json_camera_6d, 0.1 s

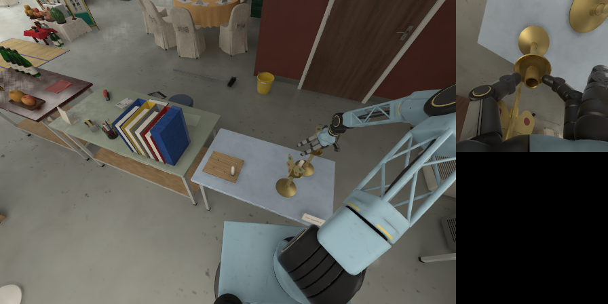R 567 -29 1107, -1 45 90, -98 16 -9, 40, tips 0 -33 176, 30 117 164, 0 30 178, -30 118 162. Base. Camera 1133, 0 -59 -81
{"arm": {"position": [0.567, -0.029, 1.107], "rotation": [0.180, 0.881, -0.437, -0.984, 0.159, -0.086], "gripper": 0.040, "thumb": [0.000, -0.033, 0.176], "index": [0.030, 0.117, 0.164], "middle": [0.000, 0.030, 0.178], "ring": [-0.030, 0.118, 0.162]}, "base": [0.000, 0.000, 0.000]}

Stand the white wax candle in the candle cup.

{"arm": {"position": [0.567, -0.029, 1.107], "rotation": [0.180, 0.881, -0.437, -0.984, 0.159, -0.086], "gripper": 0.040, "thumb": [0.000, -0.033, 0.176], "index": [0.030, 0.122, 0.160], "middle": [0.000, 0.030, 0.178], "ring": [-0.030, 0.124, 0.157]}, "base": [0.000, 0.000, 0.000]}
